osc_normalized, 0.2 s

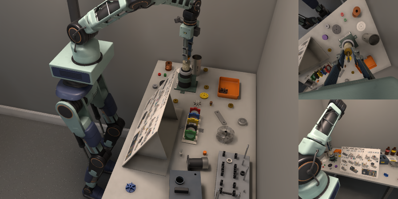R 476 238 205, 0 1 -100, 25 97 1, 28. Base. Camera 697 -1123 1109, -22 71 -66, 95 30 0

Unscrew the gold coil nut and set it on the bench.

[-0.002, -0.001, 0.191, -0.001, 0.004, -0.372, 1.00, 0.000, 0.000, 0.000]
